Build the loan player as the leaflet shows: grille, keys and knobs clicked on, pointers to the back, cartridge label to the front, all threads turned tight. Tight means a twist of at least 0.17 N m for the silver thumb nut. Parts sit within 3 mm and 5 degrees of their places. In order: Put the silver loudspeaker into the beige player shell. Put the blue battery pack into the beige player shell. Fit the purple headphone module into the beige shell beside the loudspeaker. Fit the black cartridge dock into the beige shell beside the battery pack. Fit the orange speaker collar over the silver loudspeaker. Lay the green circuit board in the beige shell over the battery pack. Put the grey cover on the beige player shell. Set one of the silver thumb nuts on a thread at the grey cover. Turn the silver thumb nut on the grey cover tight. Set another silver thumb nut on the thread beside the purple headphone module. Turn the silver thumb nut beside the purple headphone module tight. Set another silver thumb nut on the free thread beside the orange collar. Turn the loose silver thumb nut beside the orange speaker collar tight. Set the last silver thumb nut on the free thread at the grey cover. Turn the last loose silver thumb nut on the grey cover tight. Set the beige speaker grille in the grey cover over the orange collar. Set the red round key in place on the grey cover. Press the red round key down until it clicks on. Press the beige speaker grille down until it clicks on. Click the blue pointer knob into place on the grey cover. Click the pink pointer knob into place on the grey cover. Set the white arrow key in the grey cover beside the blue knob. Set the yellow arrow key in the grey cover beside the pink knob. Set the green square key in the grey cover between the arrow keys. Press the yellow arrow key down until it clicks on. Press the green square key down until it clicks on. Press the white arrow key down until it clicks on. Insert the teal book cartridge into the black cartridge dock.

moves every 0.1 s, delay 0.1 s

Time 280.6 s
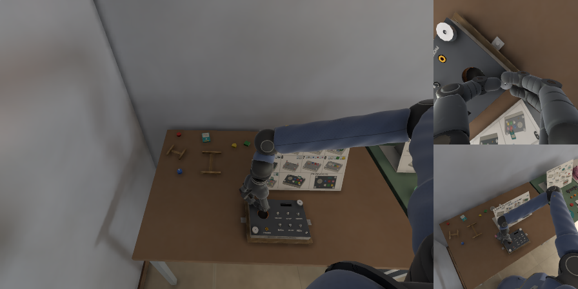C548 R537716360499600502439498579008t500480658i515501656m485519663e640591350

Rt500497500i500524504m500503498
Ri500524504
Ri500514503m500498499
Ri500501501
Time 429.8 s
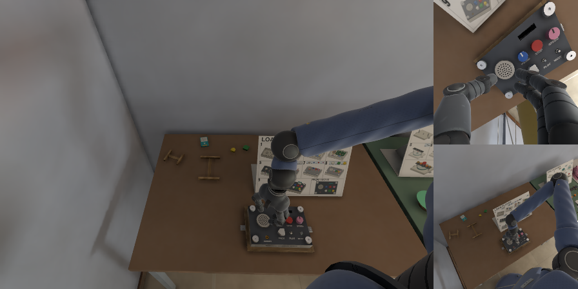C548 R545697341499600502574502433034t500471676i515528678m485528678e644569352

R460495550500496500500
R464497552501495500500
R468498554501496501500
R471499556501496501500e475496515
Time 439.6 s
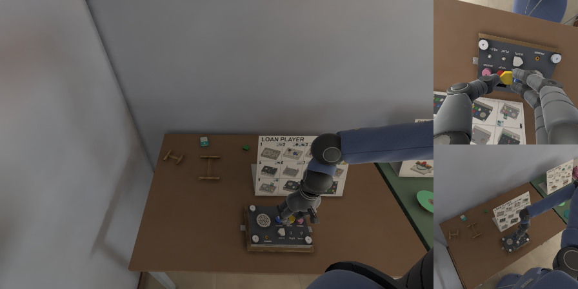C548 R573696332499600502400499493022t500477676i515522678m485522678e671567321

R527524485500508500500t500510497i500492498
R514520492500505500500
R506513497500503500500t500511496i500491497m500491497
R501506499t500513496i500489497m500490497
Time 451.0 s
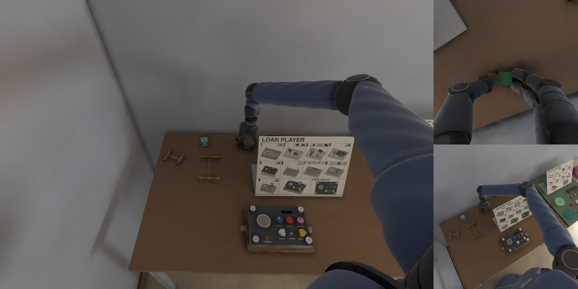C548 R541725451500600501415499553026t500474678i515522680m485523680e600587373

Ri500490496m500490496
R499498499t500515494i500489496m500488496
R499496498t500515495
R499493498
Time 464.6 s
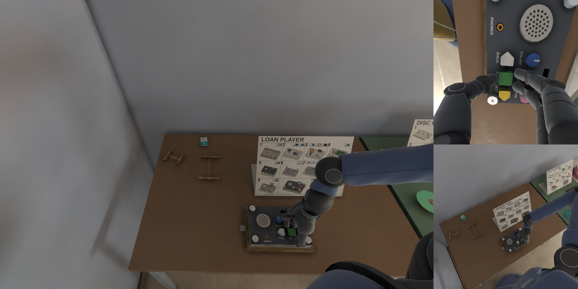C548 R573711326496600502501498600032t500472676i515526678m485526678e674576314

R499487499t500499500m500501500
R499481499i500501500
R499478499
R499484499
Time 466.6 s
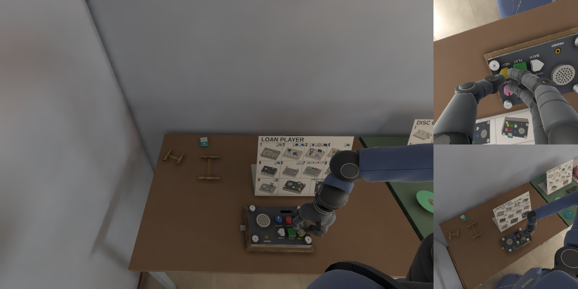C548 R583705326499600502404498528002t500488677i515512678m485514678e679570305

R501503499501480500500t500503500i500496500m500495500
R500502499500488500500i500497500m500495500
R500505498500495500500t500503499i500498499m500498499
R499507499t500511495i500491496m500493497
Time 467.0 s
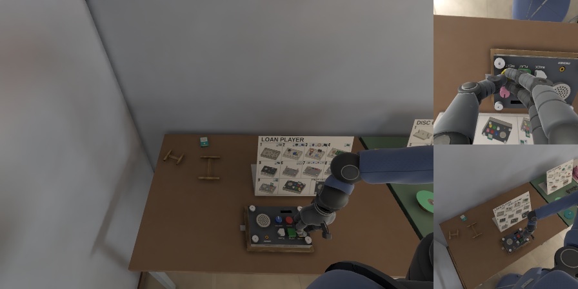C548 R584707326499600501400499503000t500492677i515507678m485508678e680570304

R499508499t500519490i500485493m500487493
R499508499t500521488i500483492m500484492
R499507499t500514493i500488495m500490496e499499502
R499506499t500521488i500483492m500484493
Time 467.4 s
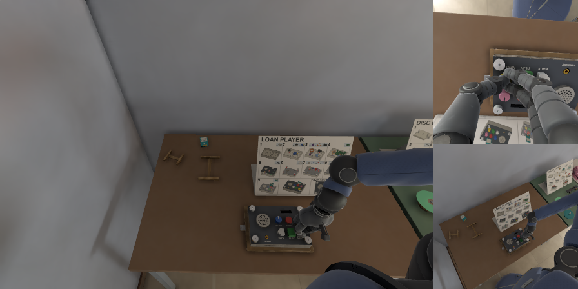C548 R584710326499600502400499503000t500496674i515505676m485505676e679571305

R499506499t500522487i500482491m500483492
hold
R500501499m500484492
R499495499
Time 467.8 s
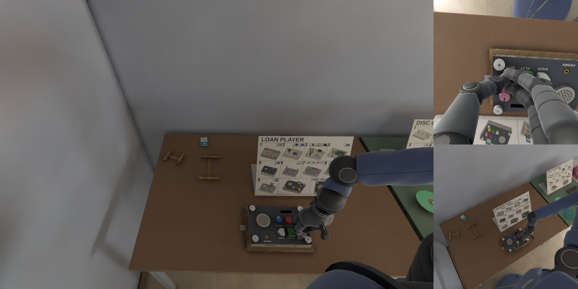C547 R584710327499600502400499503000t500497674i515504676m485505676e679571307

R499490499
R497487498
R488491498
R478496499
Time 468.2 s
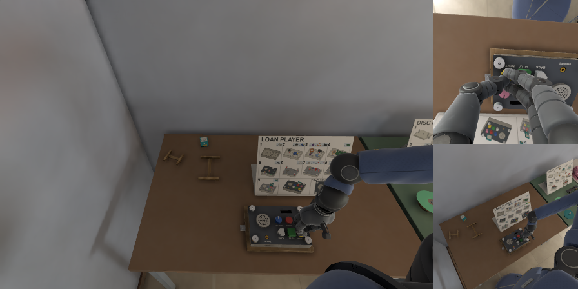C548 R583706326499600502400499503000t500497674i515504676m485505676e679570305

R474499500500499499500
R477500500
R485503499
R495506498t500517491i500486494m500488494
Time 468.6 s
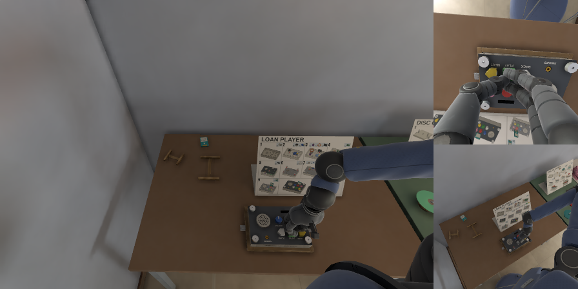C548 R574707327499600502400499502000t500497674i515504676m485505676e674574315

R499508498t500511494i500491496m500493496
R500508498t500505497i500495498m500498499
R499507499t500500499i500499500m500502501
R499506499t500502499m500500501
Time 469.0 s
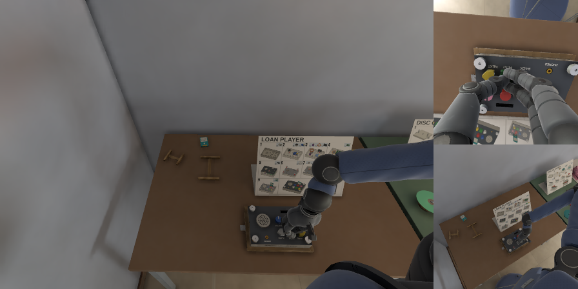C548 R573710327499600502400499502000t500496674i515505676m485506676e672576317

R499506499t500512494i500491496m500492497
R500505499t500521488i500484492m500485493
R500501499t500522487i500483491m500484492
R500495499i500483492
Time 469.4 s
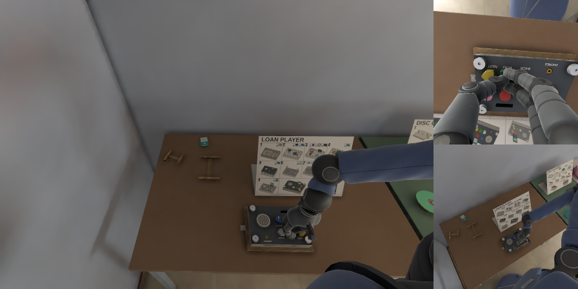C547 R573710327499600502400499502000t500496674i515504676m485505676e673577317

R499490499t500521488
R497487498
R488491498i500483491e495498509
R478495499t500521488
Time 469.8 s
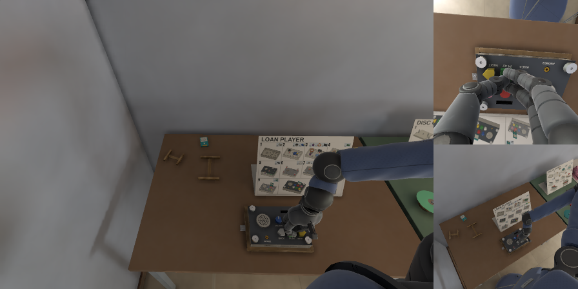C548 R573707326499600502400499502000t500497674i515504676m485504676e673575316

R473498501i500482491
R476500501
R485504499
R495507498t500518489i500484492m500487493
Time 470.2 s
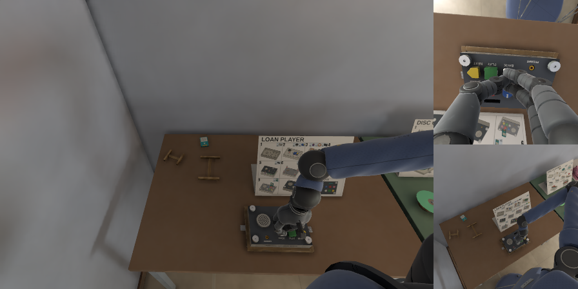C548 R563706327499600502400499502000t500497674i515504676m485505676e666579326

R500508498t500513493i500489495m500491496
R500508498t500507496i500494497m500496498
R499506499t500502499i500498499m500501500
R499506499t500503498m500499499
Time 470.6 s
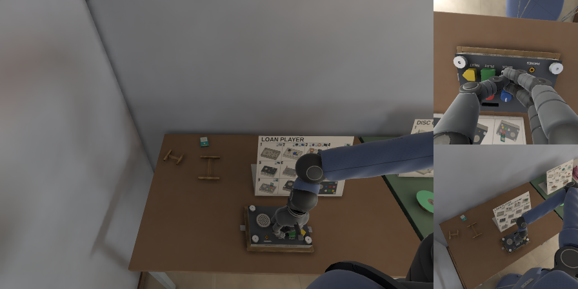C548 R563710327499600502400499502000t500496674i515504676m485505676e664581327

R499506499t500513493i500490496m500491496
R499505499t500521488i500483492m500484493
R499500499
R500495499m500485493
R500490499t500521489i500483492
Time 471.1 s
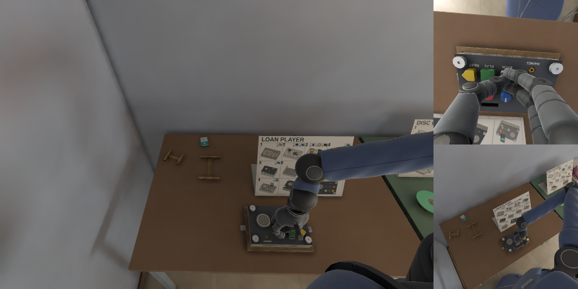C548 R563710327499600502400499502000t500497673i515504676m485504675e664581328

R499486499t500521488m500485492
R498487498
R498490498i500482491
R499491499
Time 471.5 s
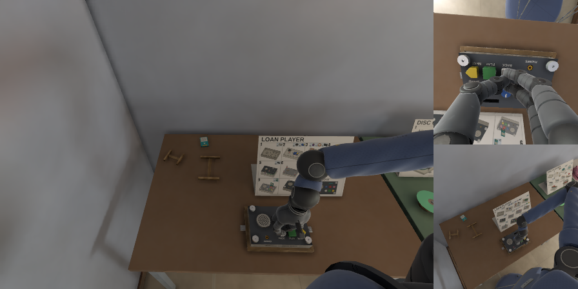C548 R563705326499600502400499502000t500498674i515504676m485505676e665579327

R499490500
R499486499t500520487i500483491e504491497
R499483499t500515491i500487494m500489495e503489498
R499488498t500509494i500492496m500494497
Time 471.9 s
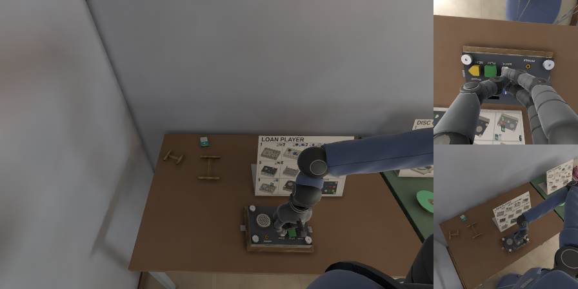C548 R563701327499600502400499502000t500498674i515504676m485505676e665577327

R499495499t500504497i500496498m500498499
Rt500498500i500501501m500503501
R499499499t500496501i500503501m500505501
Rt500496502i500504502m500505502
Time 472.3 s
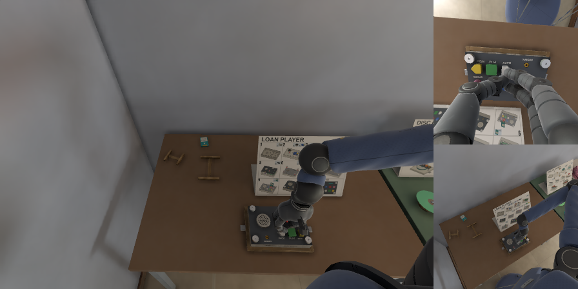C548 R563699327499600502400499502000t500496674i515505677m485506676e666576327

Rt500485506i500514505m500514505
Rt500458511i500539510m500530508
Rt500438507i500565505m500559506
Rt500433497i500568496m500561500
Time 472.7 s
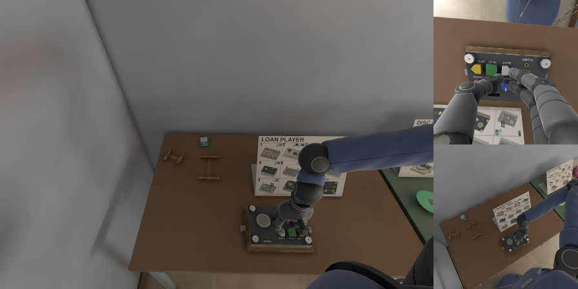C548 R563699327499600502400499502021t500477681i515521683m485521682e665576327

Rt500454492i500545493
Rt500475492i500523493m500526493
Rt500490496i500509496m500515495
hold
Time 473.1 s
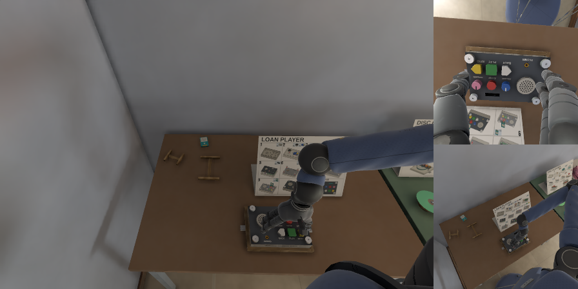C548 R563699327499600502400499502151t500411678i515587680m485582682e665576327

R499498499t500503499i500498499m500500498
R497496501t500512500i500489500m500489499
R493493503t500512500i500489500
R486491510t500511500i500490499m500490499
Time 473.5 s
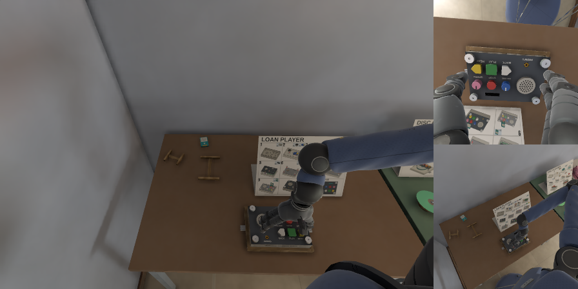C548 R563698327499600502400499502152t500410677i515588679m485587679e665576327

R479491517t500508499i500490499m500490499
R472492525500499500500t500506500i500490500m500489500
R468493529t500506500i500489500m500488500
R467494531500498499500t500506500i500488500m500488500e471499532
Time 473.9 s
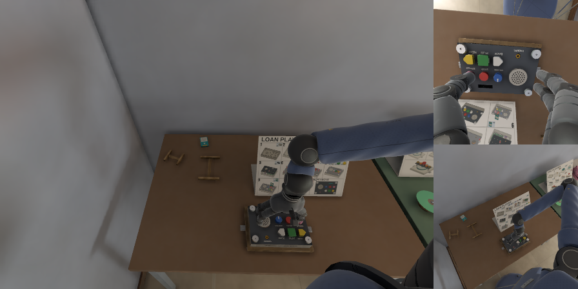C548 R555695334499600502400499501123t500426677i515571678m485570678e658576336

R467495533t500507500i500489500m500488500e471499530
R468496533500498500500t500508500i500489500m500488500e472500525
R469497533t500508500i500488500m500488500e471491526
R470497534t500509500i500488499m500488496e470484527
